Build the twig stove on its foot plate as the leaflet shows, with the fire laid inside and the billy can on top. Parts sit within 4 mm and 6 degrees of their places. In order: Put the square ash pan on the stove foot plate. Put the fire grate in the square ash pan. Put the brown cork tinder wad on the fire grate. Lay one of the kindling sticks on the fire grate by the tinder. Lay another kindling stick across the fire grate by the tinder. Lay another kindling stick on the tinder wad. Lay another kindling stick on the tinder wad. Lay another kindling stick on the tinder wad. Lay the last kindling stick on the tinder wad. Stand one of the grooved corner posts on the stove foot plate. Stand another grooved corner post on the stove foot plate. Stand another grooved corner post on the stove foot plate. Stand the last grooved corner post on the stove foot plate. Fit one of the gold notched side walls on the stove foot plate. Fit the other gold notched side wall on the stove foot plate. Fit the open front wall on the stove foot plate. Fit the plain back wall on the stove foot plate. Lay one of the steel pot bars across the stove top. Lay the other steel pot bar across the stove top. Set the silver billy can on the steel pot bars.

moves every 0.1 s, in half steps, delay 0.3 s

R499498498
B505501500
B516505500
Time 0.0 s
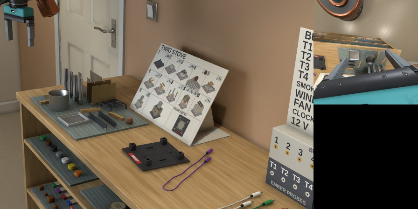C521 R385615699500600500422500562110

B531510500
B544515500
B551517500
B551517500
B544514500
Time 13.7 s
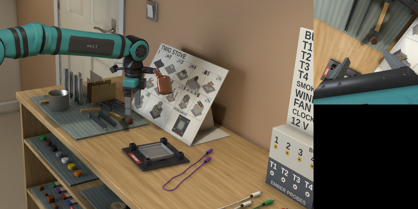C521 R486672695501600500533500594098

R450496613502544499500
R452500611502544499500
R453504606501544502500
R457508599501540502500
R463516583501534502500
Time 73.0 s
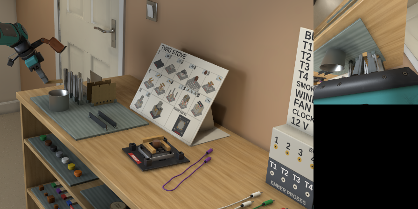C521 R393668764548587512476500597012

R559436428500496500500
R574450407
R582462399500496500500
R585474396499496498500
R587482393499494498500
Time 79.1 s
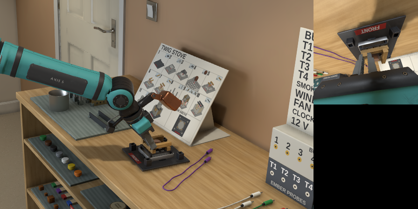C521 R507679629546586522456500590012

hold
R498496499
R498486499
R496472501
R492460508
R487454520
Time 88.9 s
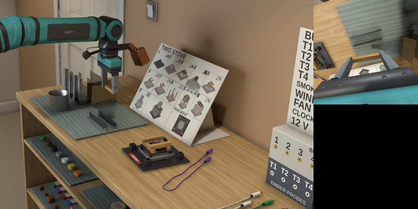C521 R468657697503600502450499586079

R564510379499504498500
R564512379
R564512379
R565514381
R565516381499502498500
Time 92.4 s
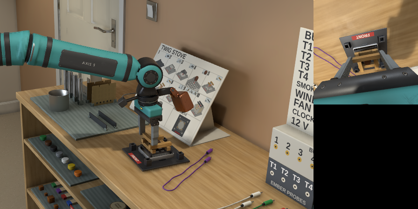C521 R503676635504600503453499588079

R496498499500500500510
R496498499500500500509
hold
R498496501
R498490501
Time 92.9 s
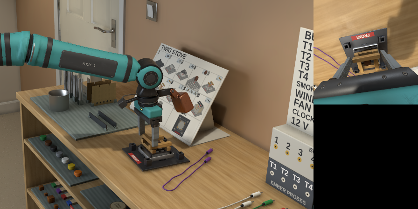C521 R503676635504600503453499588089

R498480501
R495470505
R490464517
R480464539
R470464564500498500500
R459466586
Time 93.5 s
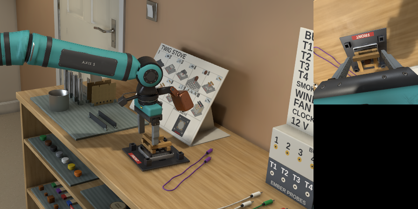C521 R503674635504600503453499588088

R451468603
R446470614501498502506
R444472621
R442476622501498502500
R442480622
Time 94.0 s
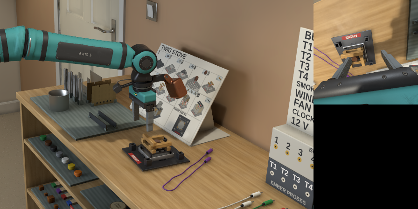C521 R496667651504600503452500588088

R442482622501498502500
R443484624501498502500
R443486624501498502500
R443488624501498502500
R445488623
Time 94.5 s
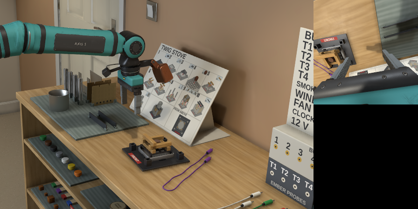C521 R485663674504600502451500587094

R445490623501498502500
R445492623
R443494624501498502500
R443496624
R443496624501498502500
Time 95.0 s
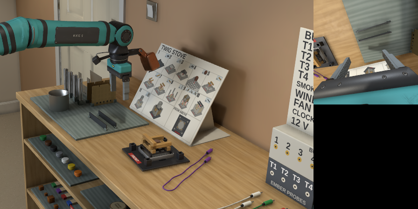C521 R472660702503600501450500586094

R445500623
R445502623501498502500
R445504623501498502500
R445506623
R444508621501498502500
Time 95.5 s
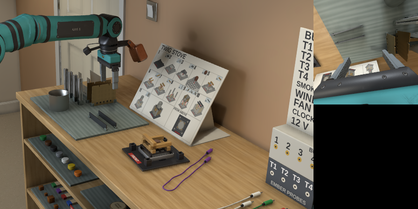C521 R461660729502600501449500586094

R444512621
R446520619501498502500
R447526618
R451536609501498502500
R457546593
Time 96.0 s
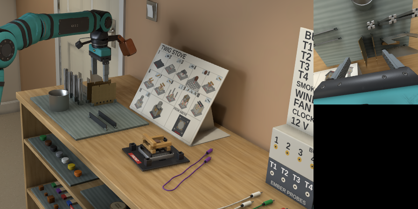C521 R450662752501600500447501585094

R467552567
R480556541
R491550519
R497542505
R499530498
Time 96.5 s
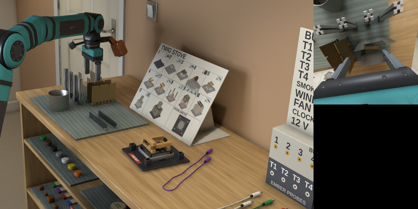C521 R440671775501600500447501584094

hold
hold
hold
hold
hold
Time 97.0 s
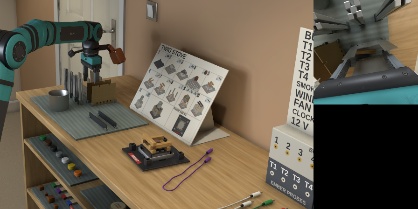C521 R439679776500600500447500585094

hold
R503496497
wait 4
R501508496
R501520496501500502500
R501534496
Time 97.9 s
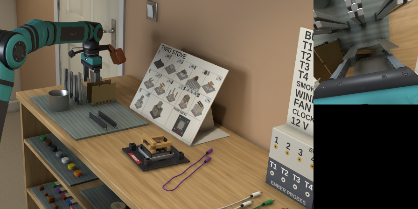C521 R439679776500600500447500585094

R501540498
R499538498
R499530498
R499522496
R499514498
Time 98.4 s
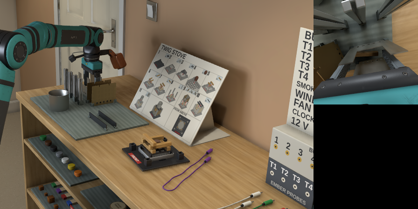C521 R440686776499600500447499585094

hold
hold
R501498498
R501498498500500500474
hold
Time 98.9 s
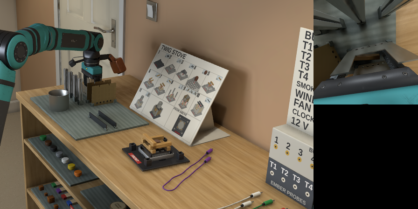C521 R439689776499600500447499585094

hold
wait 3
R499488496
R499478496
R499462498
R499446498
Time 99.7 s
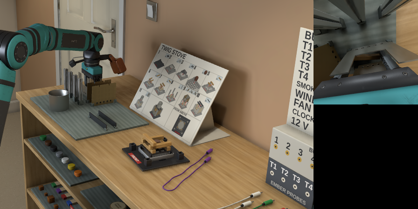C521 R440689776499600500447500585080

R501426498
R501408496
R501400498
R501404498
R504424491
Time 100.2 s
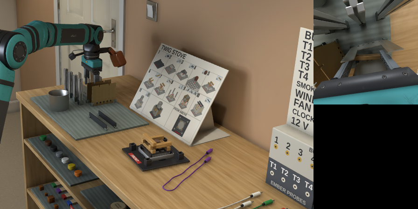C521 R440678776500600500447500585080

R509442479
R523458456
R535468432
R551474407500498500500
R558480388
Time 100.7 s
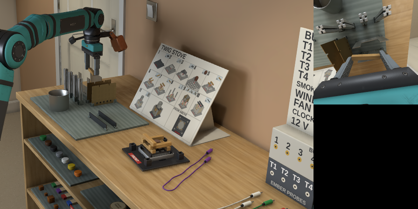C521 R440663774500600500447500585080

R565484381
R567488376499498498500
R567490376
R567492376499498498500
R567494376
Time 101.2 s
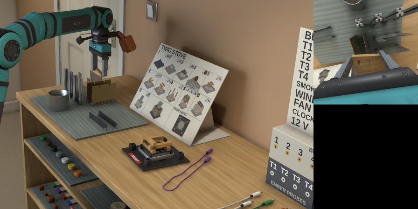C521 R453659752499600501446499584080

R567496376500498500500
R567498374
R567498374498498499500
R567500376498498499500
R567500376
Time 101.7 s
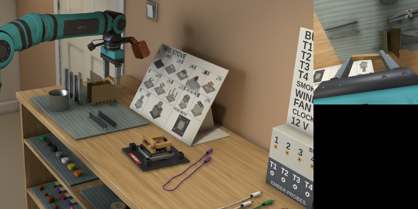C521 R466658729499600501445499583080

R567502376499498498500
R567504376499498498500
R565504376
R565506376498498501500
R565508376498498501500
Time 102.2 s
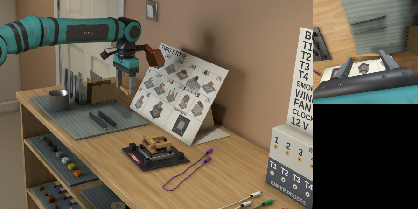C521 R483659700500600501443499582080

R565508376
R565508376499498498500
R565510376
R566512378499498498500
R565516381498498499500
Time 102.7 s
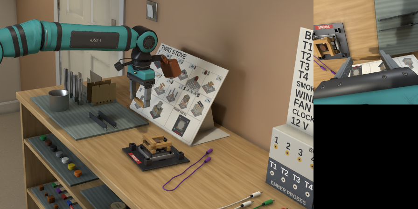C521 R497661674499600501442499582080

R562520385
R556522395498498499500
R545524415
R532524437
R519526462
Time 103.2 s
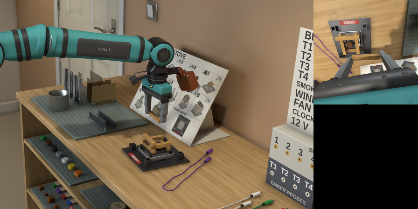C521 R511665649499600500441499581080

R509522481
R502516493
R499506498
hold
hold
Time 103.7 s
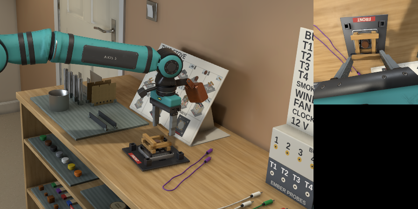C521 R516670641500600500441500581080

hold
hold
R496498501
R494498502
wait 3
R498506501500498500500
R498514501
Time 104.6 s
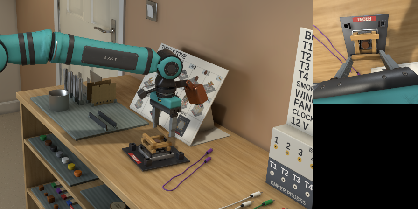C521 R516671641500600500441500581080

R498522501
R498522501
R498518501500500500500
R498514499
hold
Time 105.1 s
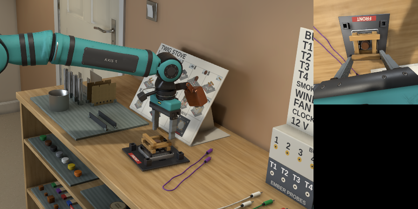C521 R516674641499600500440500580080

hold
hold
hold
R498498501500500500510
R498498501500500500509
hold
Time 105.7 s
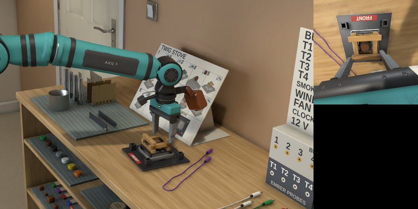C521 R516676641499600500440500580080

hold
R496490499
R496478499
R493468506
R486460516
R470458535
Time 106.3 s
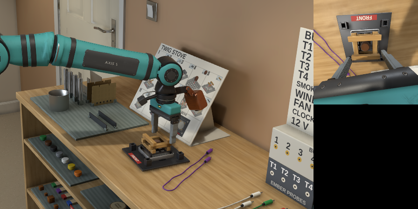C521 R516676641499600500440500580089

R451456557
R434458578
R424462593500502500500
R416466602500502500460
R413468605500502500460
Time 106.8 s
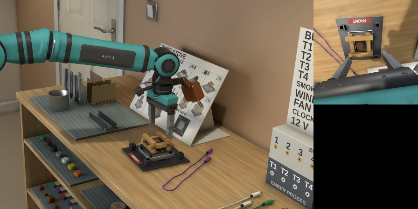C521 R510668648499600500440500580089

R413470607502502499460
R413472607502502499471
R411474607
R411476607501502502500
R411478607501504502500
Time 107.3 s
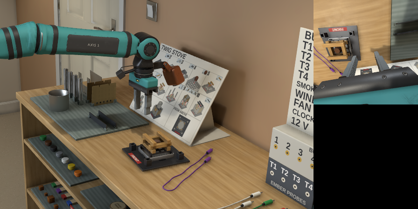C521 R493662669500600499441501581033

R411480607
R411482607
R411482607502502499500
R412484609
R412486609
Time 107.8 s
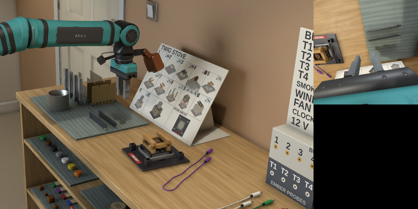C521 R477658689500600499443501582032

R412488609502502501500
R412490609
R412492609501504502500
R412494609
R415496606
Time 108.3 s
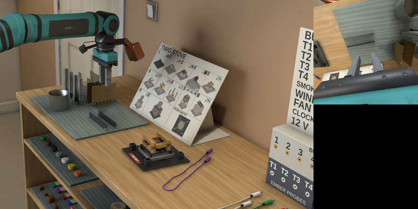C521 R458655712500600499444501583032

R418502601502502499500
R427506591
R438514575
R457518553
R473522530
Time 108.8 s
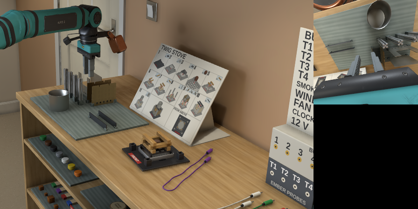C521 R438654737500600499445501584032

R487518514
R495512504
hold
hold
hold
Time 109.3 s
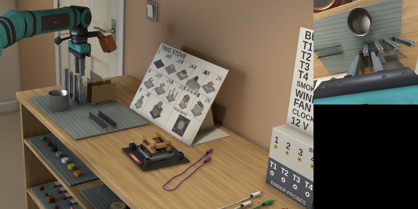C521 R431658746501600500446501584032

hold
hold
R503498497
hold
hold
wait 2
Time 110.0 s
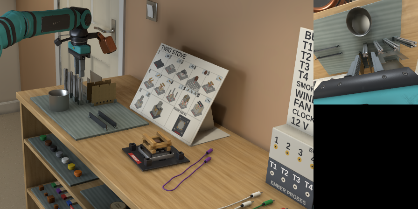C521 R431659746500600500446500584032

R501508496501502502500
R501520496
R501532496
R499538498
R499538498
R499530498
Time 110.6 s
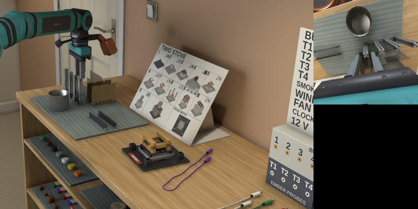C521 R431662746499600500446500584032

R499522498
R499514496
R499508496
hold
hold
